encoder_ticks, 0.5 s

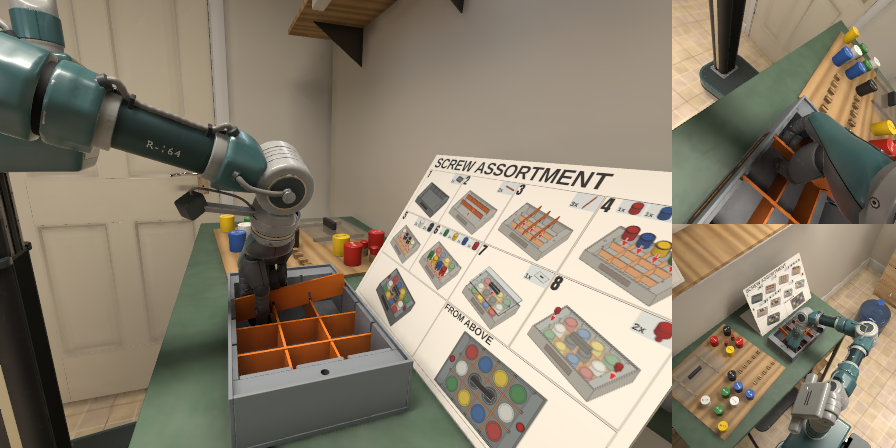R joints 55 88 -75 94 112 -72 -96, 370 -443 905, 1 -23 -97, -7 97 -23, 8, tips 16 35 124, 23 62 125, 6 53 122, -10 42 56, -22 41 52. Torso joints 739. Base. Camera 284 -881 1162, 42 88 -25, 91 -42 3
2679,3054,1197,3118,3325,1231,957,8,16,35,124,23,62,125,6,53,122,-10,42,56,-22,41,52,739,0,0,2048

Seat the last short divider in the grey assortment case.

2694,3067,1217,3132,3327,1199,974,17,15,32,125,24,62,126,6,68,126,-11,40,71,-21,39,59,739,0,0,2048
